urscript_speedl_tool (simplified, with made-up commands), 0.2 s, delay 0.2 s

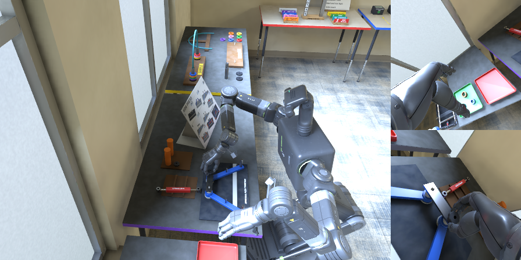R 83 1224 1145, 0 100 0, -93 0 -35, 25, tips 16 26 124, 24 66 126, 6 66 125, -10 41 57, -22 41 52. L 151 940 601, 0 100 0, 99 0 -10, 96, tips 15 12 123, 21 -106 124, 4 -106 125, -13 -107 122, -28 -104 102. Base. Camera 1313, 0 63 77, 100 0 0

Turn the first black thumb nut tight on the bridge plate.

right: speedl(in_tool([0.001, 0.002, 0.001, -0.01, 0.03, 1.93]), a=5)
right: rq_move(228)
right: set_thumb([0.000, 0.008, 0.000])
right: set_index([0.000, 0.000, 0.000])
right: set_middle([0.000, 0.000, 0.000])
right: set_ring([-0.005, 0.005, -0.005])
right: set_little([0.000, 0.000, 0.000])
left: speedl(in_tool([0.000, 0.000, 0.000, 0.00, 0.00, 0.00]), a=5)
left: rq_move(0)
left: set_thumb([0.000, 0.000, 0.000])
left: set_index([0.000, 0.000, 0.000])
left: set_middle([0.000, 0.000, 0.000])
left: set_ring([0.000, 0.000, 0.000])
left: set_little([0.000, 0.000, 0.000])
set_base([0.000, 0.000, 0.00])
